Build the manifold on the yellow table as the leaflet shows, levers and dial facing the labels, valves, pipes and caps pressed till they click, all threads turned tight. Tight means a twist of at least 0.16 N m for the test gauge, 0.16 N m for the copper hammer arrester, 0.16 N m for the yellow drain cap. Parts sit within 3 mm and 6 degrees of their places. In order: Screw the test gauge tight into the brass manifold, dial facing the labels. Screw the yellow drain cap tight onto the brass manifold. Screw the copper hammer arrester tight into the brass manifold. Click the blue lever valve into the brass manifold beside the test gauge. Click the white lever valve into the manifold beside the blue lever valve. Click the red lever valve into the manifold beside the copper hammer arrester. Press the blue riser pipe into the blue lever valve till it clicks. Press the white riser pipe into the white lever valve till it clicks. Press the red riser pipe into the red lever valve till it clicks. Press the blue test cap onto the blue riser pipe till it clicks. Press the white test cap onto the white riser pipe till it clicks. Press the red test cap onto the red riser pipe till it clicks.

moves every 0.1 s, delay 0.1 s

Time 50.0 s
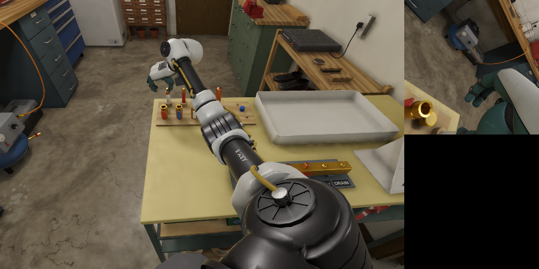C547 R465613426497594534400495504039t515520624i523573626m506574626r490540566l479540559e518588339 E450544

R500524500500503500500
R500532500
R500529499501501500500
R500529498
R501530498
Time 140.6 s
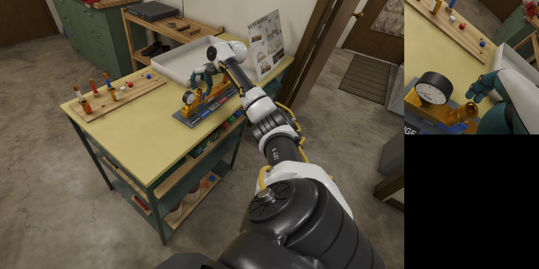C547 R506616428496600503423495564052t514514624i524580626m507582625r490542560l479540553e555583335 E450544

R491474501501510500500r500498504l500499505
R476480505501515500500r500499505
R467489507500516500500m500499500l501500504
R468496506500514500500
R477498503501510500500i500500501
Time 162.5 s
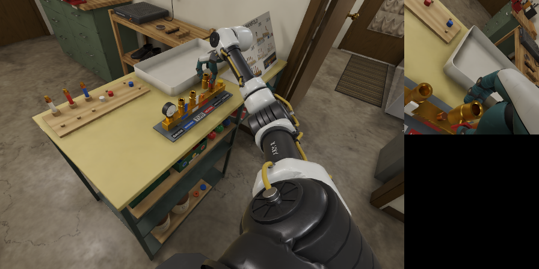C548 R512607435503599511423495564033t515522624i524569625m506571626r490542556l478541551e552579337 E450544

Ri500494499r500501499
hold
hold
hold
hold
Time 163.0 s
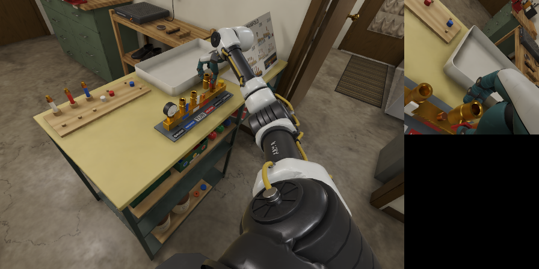C548 R513607435503599511424495564033t515522624i525569625m506571626r490543556l478541551e553579337 E450544

hold
R502510495501500501500
R500521496501499501500
R500522496
R503514495
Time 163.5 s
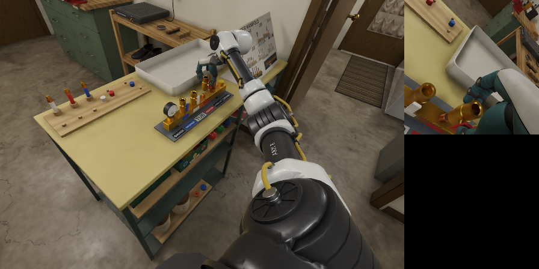C547 R512611435502599511423495563033t515522624i525569625m506571626r490543556l478541551e552581337 E450544

R505508495501501500500
R505507494t502515496
hold
R505501495
hold
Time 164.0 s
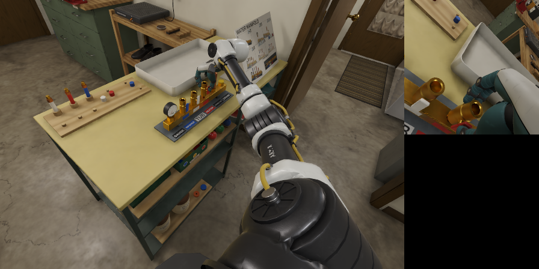C548 R511617435502599511422495563033t516522624i525569625m506571626r490543556l478541551e551583336 E450544

hold
hold
R505501495t501522494i498491498m499488495
R505504495t501525493i498489498m499486495
R505506495t501526492i498488497m500485494
R506507494
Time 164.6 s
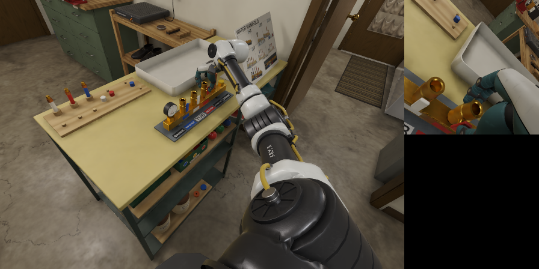C547 R511618436502599511422495563032t516523624i525569625m505570626r490543556l478541551e551583336 E450544

R506510494t501526492
R506513495
R506514495
R506515494
R506519494
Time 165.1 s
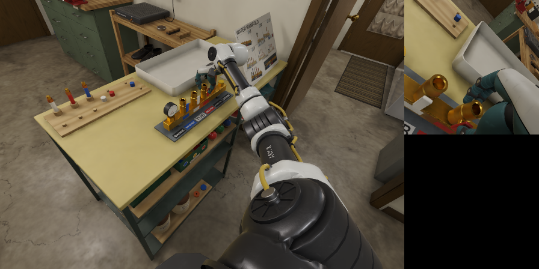C547 R511620436502599512422494563032t516522624i525568625m506570625r490543556l478541551e550584337 E450544

R506522494t502526493i497487497m499486496
hold
hold
hold
R506506494
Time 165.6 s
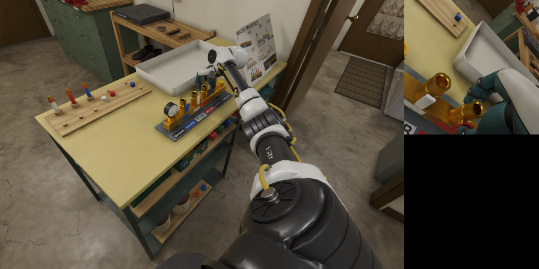C547 R511621437501599513422493563032t515522624i524568625m505570625r490543556l478541551e550584338 E450544

R506497493
R506496494
R506496493
hold
hold
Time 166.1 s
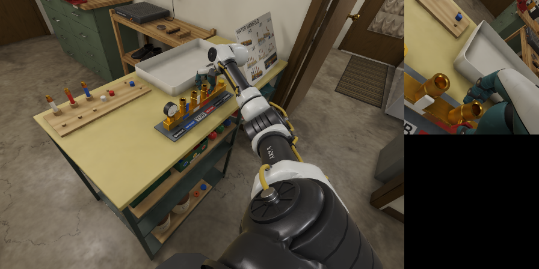C548 R511621435502599511422495563032t515522624i524568625m505570626r490543556l478541551e551584335 E450544

hold
Rt501513497i499493498m500492497
R506496494t500499500i500499500m500499500
Rt500498500i500502500m500502500
R506495494t500496500i500504500m500504500
R506488495t500490500i500511500m500509499r500499502l500499502
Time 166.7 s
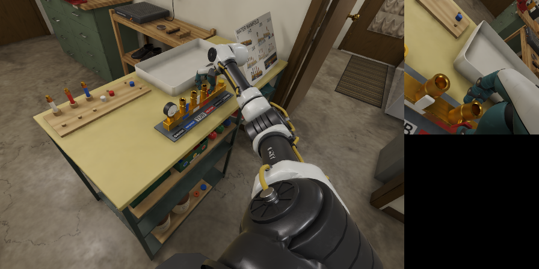C548 R511620435502599511422495563035t515521624i524570626m505573627r490543556l478541551e552584335 E450544

R506480495t500504500i500499500m501498499r500497510l501498509
R505478496501505501500t500510499i499493499m501492498l501498508
R505482496500509502500t501520497i499486498m501487497r500500504l500500503
R505488498500514503500t500501500i500498500m500499500r500500502l500500501
R505490501500517503500t500507498i500496499m500497499r499500500l500500499
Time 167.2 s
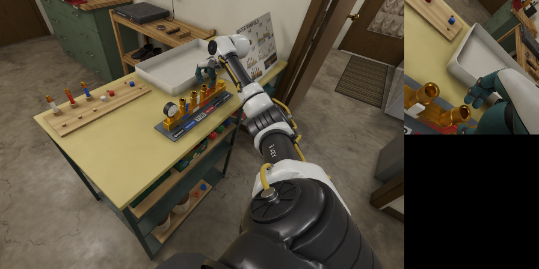C547 R511612435502599510426495567026t515528623i523567625m506569624r490540565l479539559e552582336 E450544

R505493503499518503500t499494501i500504500m500502501r500500502l500500501
R504495504499519504500i500503500l500500501
R503497505499519504500
R503498505499518503500
R503499504499516503500
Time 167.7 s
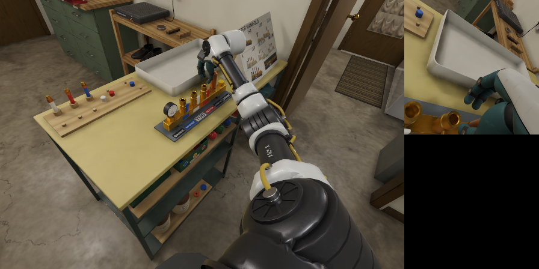C547 R511609439499600508449493586029t515525624i524569625m506569625r490540566l478539559e548583337 E450544

R504500502500514502500
hold
R505499497501504501500
hold
hold
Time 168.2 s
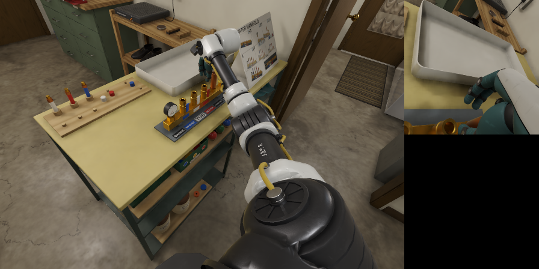C547 R511609442498600506466493594030t515525624i524569625m506569625r490540566l478539559e542583337 E450544

hold
hold
hold
R505501495
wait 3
B500500501
B503499507
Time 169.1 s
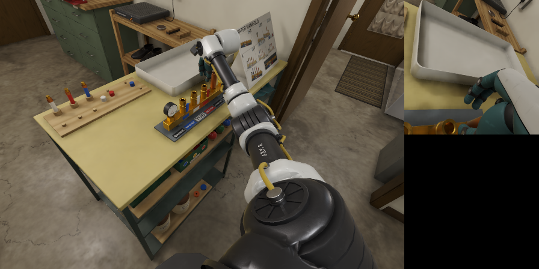C547 R510609442498600507466493594030t515525624i524569625m506569625r490540566l478539559e542583337 E450544

B508496520
B514493536
B520491550
R503501496 B524490561
B527489568
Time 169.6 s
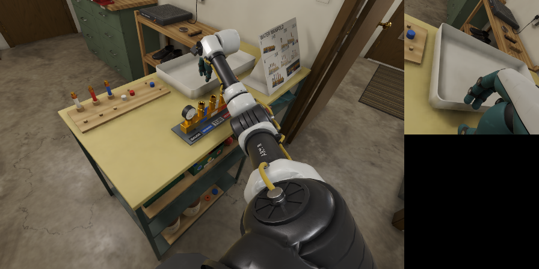C547 R510608443497600507466492594030t515525624i524569625m506569625r490540566l478539559e543583337 E450544

R494502500 B529489574
R489504503 B531488578
R491504504 B531488577
R497499501500499499500 B529488571
R501495498 B525489563
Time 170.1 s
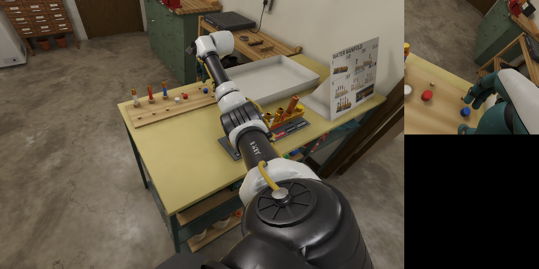C547 R506610445497600506466493594030t515525624i524569625m506569625r490541566l478539559e534582339 E450544

B520491552
B515493540
R502497497 B509496525
R501498498 B503498510
hold
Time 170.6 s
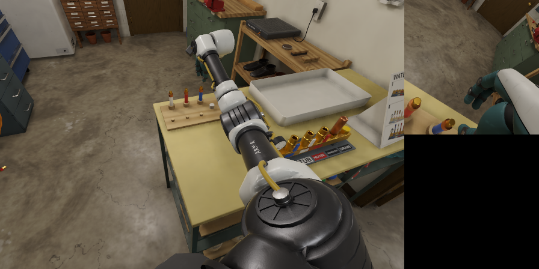C547 R506609445498600507465493594030t515525624i524569625m506569625r490541566l478539559e531581342 E450544

hold
hold
hold
hold
hold
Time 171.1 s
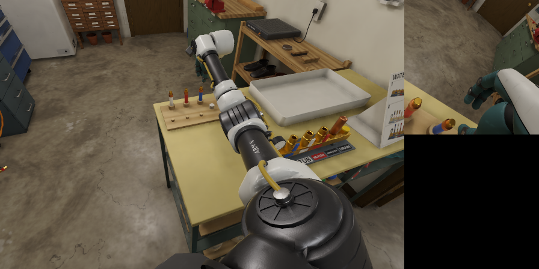C547 R505609446498600507465493594030t515525624i524569625m506569625r490541566l478539559e529581343 E450544

hold
hold
hold
R500499497
R500506495
R499514494
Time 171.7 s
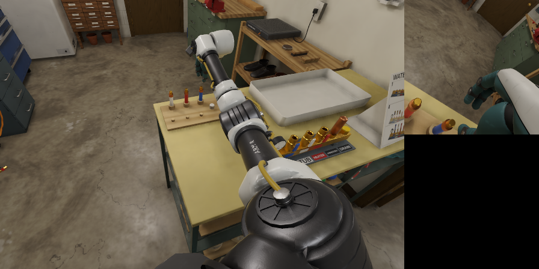C547 R505609446498600507465493594030t515525624i524569625m506569625r490541566l478539559e529581343 E450544

R500520494
R499520495
R500522496
R500522498
R501515498
